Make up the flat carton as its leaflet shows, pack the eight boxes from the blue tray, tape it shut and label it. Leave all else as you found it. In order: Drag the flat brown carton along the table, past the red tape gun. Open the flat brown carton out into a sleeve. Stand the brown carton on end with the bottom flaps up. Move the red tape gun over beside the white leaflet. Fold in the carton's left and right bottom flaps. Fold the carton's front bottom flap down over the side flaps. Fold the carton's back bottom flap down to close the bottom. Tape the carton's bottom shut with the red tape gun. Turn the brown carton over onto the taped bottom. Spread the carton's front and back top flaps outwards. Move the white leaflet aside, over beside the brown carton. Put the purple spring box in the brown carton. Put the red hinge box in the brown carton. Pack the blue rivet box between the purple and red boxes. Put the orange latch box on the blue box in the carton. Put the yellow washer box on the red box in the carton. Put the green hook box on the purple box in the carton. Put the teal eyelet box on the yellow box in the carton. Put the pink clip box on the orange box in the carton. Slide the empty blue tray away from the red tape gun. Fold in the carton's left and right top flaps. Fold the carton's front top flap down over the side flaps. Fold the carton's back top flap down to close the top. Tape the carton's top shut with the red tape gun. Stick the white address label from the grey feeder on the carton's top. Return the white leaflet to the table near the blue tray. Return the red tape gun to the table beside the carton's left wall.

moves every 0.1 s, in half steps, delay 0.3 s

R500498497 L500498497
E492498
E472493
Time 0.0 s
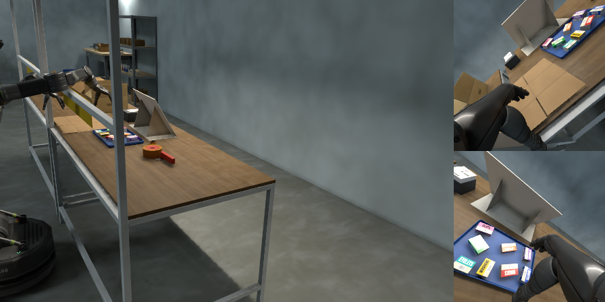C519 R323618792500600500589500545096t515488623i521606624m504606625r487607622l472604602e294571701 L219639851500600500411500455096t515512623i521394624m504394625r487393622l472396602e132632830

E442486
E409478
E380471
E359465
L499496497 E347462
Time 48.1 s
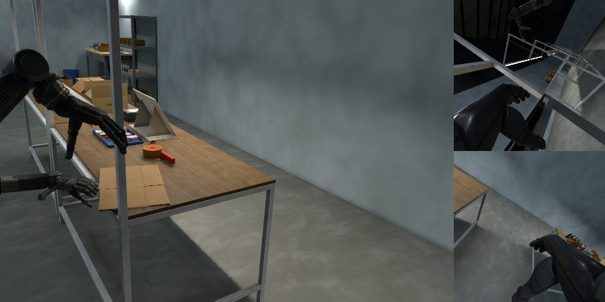C519 R424568451508600503594491533096t515488623i521606624m504606625r487607622l472604602e371566381 L366671590581555479465574558090t515506624i521401626m504401625r487400622l472400605e253656584

L492494524537506510500e488462541
L493496522536506509500e490462540
L493496522536506509500
L494496525538506508500
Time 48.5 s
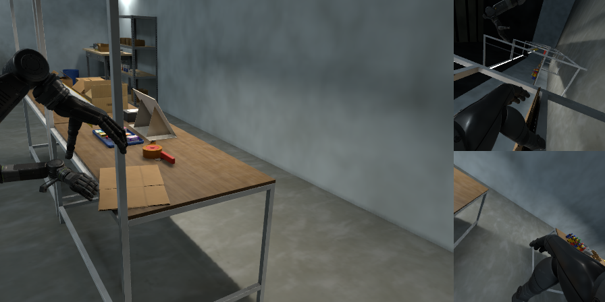C519 R424568451508600503594491533096t515488623i521606624m504606625r487607622l472604602e371566381 L365671595576565491463553576090t515506624i521401626m504401625r487400622l472400605e250648593

L494496525538504508500
L492496524537504510500
L492496521537506510500
L494496518530506507500
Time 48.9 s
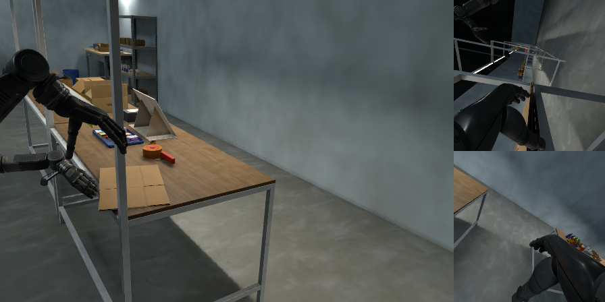C519 R424568451508600503594491533096t515488623i521606624m504606625r487607622l472604602e371566381 L363671600571570506464530588090t515506624i521401626m504401625r487400622l472400605e249640600

L498496509515502503500
hold
hold
hold
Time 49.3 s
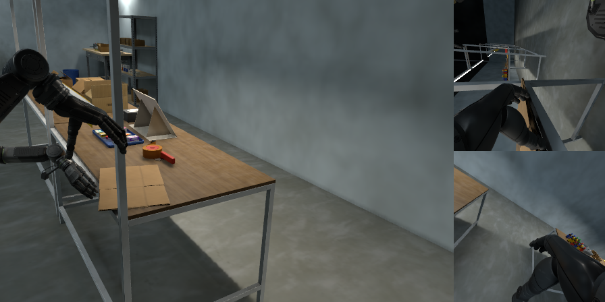C519 R424568451508600503594491533096t515488623i521606624m504606625r487607622l472604602e371566381 L361670605568571521466505594090t515506624i521401626m504401625r487400622l472400605e248633606

L514500505
L531502508
L556500509500498500500
L569500504500494500500
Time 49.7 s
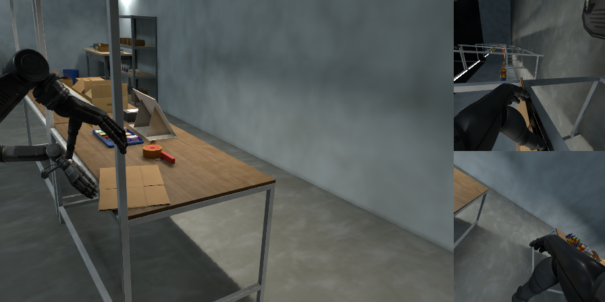C519 R424568451508600503594491533096t515488623i521606624m504606625r487607622l472604602e371566381 L361670606567571522466503594090t515506624i521401626m504401625r487400622l472400605e248632607

L570498502502492501500
L566498499500490500500
L561498498500488500500
L561498495500484500500
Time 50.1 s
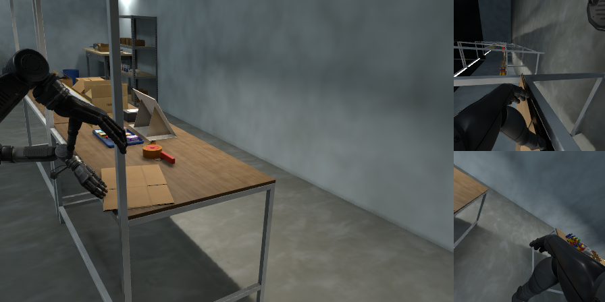C519 R424568451508600503594491533096t515488623i521606624m504606625r487607622l472604602e371566381 L373670607567571524464503593090t515506624i521401626m504401625r487400622l472400605e257634610

L562498493500482500500
L563498489501480498500
L564498490501478498500
L563498492500476500500
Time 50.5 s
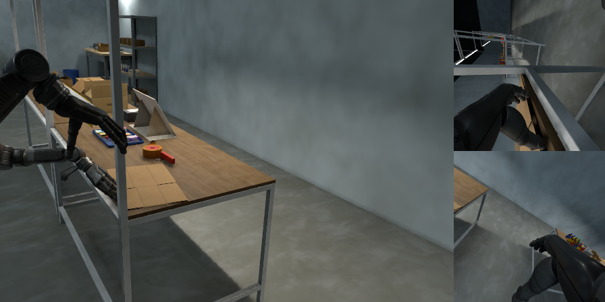C519 R424568451508600503594491533096t515488623i521606624m504606625r487607622l472604602e371566381 L385670607564571530455503589090t515506624i521401626m504401625r487400622l472400605e268638611

L562498496498476499500
L561498498500476500500
L560498499500476500500
L559498501501474498500
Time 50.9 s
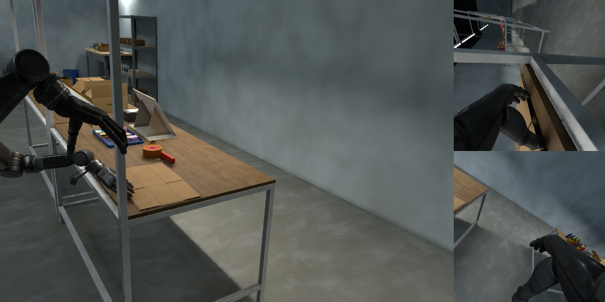C519 R424568451508600503594491533096t515488623i521606624m504606625r487607622l472604602e371566381 L398670606558571539441503581090t515506624i521401626m504401625r487400622l472400605e280644608

L560498502501474498500
L559498501500476500500
L539498501500484500500
L514498501
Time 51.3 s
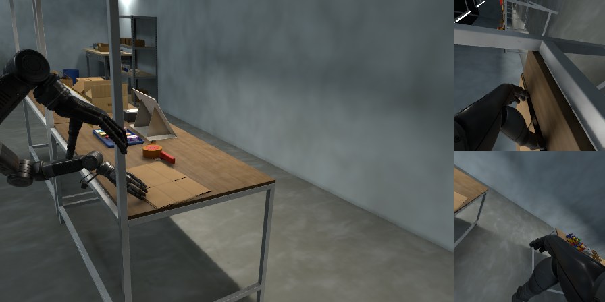C519 R424568451508600503594491533096t515488623i521606624m504606625r487607622l472604602e371566381 L410670606551571549428503570090t515506624i521401626m504401625r487400622l472400605e293650601

hold
hold
hold
hold
